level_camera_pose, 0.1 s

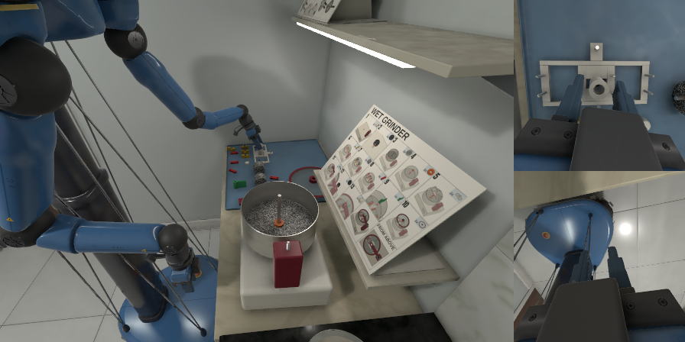R -237 719 386, 0 100 0, 8 0 -100, 26. L -7 689 1181, 42 91 -4, -9 -1 -100, 44. Base. Camera 758, -2 59 80, 100 4 0
R441680347500600500508500400026 L498672545542591496491499400044 B500500500

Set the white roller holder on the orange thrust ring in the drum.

R441680346 L498673545542591496491500400044
